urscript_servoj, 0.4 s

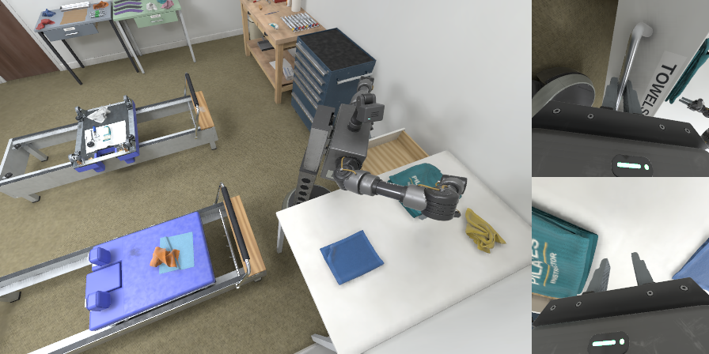R joints 124 26 -127 106 -61 23 0, 521 -226 971, 0 0 -100, -23 -97 0, 39. L joints 38 83 -125 88 43 36 -32, 282 506 699, 54 -66 -53, 34 -40 85, 12. Torso joints 675. Base. Camera -89 -941 2081, -19 51 -84, 94 33 -2
servoj([2.1606, 0.4459, -2.2184, 1.8556, -1.0724, 0.4031, 0.0004]) # right
rq_move(165) # right
servoj([0.6713, 1.4550, -2.1845, 1.5353, 0.7451, 0.6323, -0.5533]) # left
rq_move(228) # left
set_torso([0.675])
set_base([0.000, 0.000, 0.0000])

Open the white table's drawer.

servoj([2.1614, 0.4459, -2.2176, 1.8579, -1.0726, 0.4024, 0.0025]) # right
servoj([0.6406, 1.4586, -2.1878, 1.5048, 0.7904, 0.6483, -0.5396]) # left
rq_move(254) # left
set_base([0.000, 0.000, 0.0003])
